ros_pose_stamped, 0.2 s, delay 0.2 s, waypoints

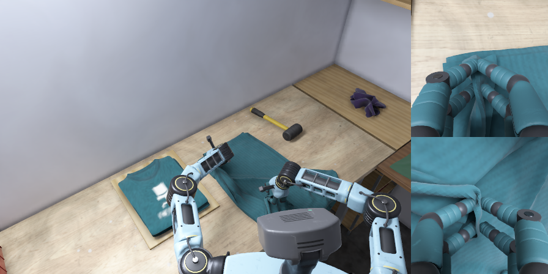R 536 34 941, 20 19 -96, 86 43 27, 0, tips 18 -9 129, 19 7 128, -19 6 129, -19 -8 129. L 721 329 932, 54 36 -76, 65 -76 10, 0, tips 19 3 132, 19 -6 133, -19 -8 132, -19 7 132. Base. Camera -247 106 2049, 69 17 -71, 20 -98 -5
right_pose: {position: {x: 0.5358, y: 0.0336, z: 0.9408}, orientation: {x: 0.518, y: 0.843, z: 0.137, w: 0.036}}
right_gripper: {position: 0.0000}
right_thumb: {thumb_x: 0.0182, thumb_y: -0.0088, thumb_z: 0.1291}
right_index: {index_x: 0.0186, index_y: 0.0072, index_z: 0.1282}
right_middle: {middle_x: -0.0186, middle_y: 0.0065, middle_z: 0.1286}
right_ring: {ring_x: -0.0186, ring_y: -0.0079, ring_z: 0.1286}
left_pose: {position: {x: 0.7213, y: 0.3291, z: 0.9317}, orientation: {x: -0.874, y: -0.341, z: -0.339, w: 0.074}}
left_gripper: {position: 0.0000}
left_thumb: {thumb_x: 0.0187, thumb_y: 0.0029, thumb_z: 0.1316}
left_index: {index_x: 0.0186, index_y: -0.0063, index_z: 0.1328}
left_middle: {middle_x: -0.0186, middle_y: -0.0081, middle_z: 0.1320}
left_ring: {ring_x: -0.0186, ring_y: 0.0073, ring_z: 0.1322}
base: {forward: 0.0000, left: 0.0000, turn_left: 0.000}

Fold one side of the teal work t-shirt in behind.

right_pose: {position: {x: 0.5449, y: 0.0293, z: 0.9488}, orientation: {x: 0.567, y: 0.817, z: 0.104, w: 0.024}}
right_thumb: {thumb_x: 0.0184, thumb_y: 0.0101, thumb_z: 0.1181}
right_index: {index_x: 0.0186, index_y: -0.0190, index_z: 0.1113}
right_middle: {middle_x: -0.0186, middle_y: -0.0205, middle_z: 0.1105}
right_ring: {ring_x: -0.0186, ring_y: 0.0197, ring_z: 0.1105}
left_pose: {position: {x: 0.7288, y: 0.3225, z: 0.9397}, orientation: {x: -0.874, y: -0.344, z: -0.335, w: 0.072}}
left_thumb: {thumb_x: 0.0187, thumb_y: -0.0223, thumb_z: 0.1151}
left_index: {index_x: 0.0186, index_y: 0.0314, index_z: 0.1040}
left_middle: {middle_x: -0.0186, middle_y: 0.0290, middle_z: 0.1053}
left_ring: {ring_x: -0.0186, ring_y: -0.0294, ring_z: 0.1054}
base: {forward: 0.0004, left: -0.0005, turn_left: 0.000}
